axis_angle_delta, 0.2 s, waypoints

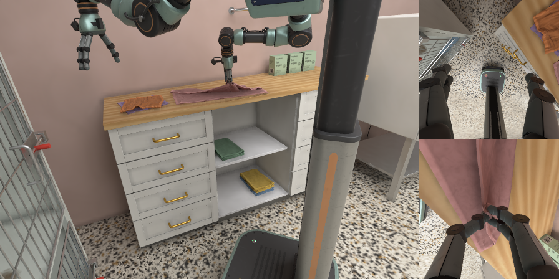R 386 -484 964, 11 -38 -92, 40 -83 39, 0, tips 0 -7 146, 12 5 148, -12 4 147. L 640 91 1149, 0 0 -100, 0 -100 0, 126, tips 0 75 145, 12 -74 147, -12 -74 147. Camera -54 730 1249, 39 -81 -44, -91 -40 -7

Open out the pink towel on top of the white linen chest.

right position: 0.0 -0.1 0.5; rotation: 0.62 0.78 0.00 1.2; thumb: 0.0 3.1 -2.1; index: 0.0 -2.6 -1.5; middle: 0.0 -2.6 -1.5
left position: 0.0 0.0 0.0; rotation: -0.83 -0.53 0.15 0.1
